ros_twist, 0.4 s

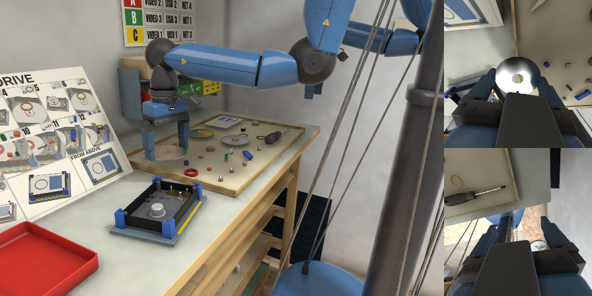R 220 -226 152, 0 0 -100, -6 -100 0, 94. L 432 339 80, 0 -1 -100, -26 -96 1, 91. Base. Camera -31 899 360, 45 -82 -36, -87 -49 2

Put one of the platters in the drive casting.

right_twist: {linear: {x: 0.000, y: 0.000, z: 0.000}, angular: {x: 0.00, y: 0.00, z: 0.00}}
right_gripper: {position: 0.094}
left_twist: {linear: {x: -0.146, y: 0.238, z: 0.001}, angular: {x: 0.01, y: 0.00, z: 0.72}}
left_gripper: {position: 0.079}
cmd_vel: {linear: {x: 0.000, y: 0.000}, angular: {z: 0.000}}
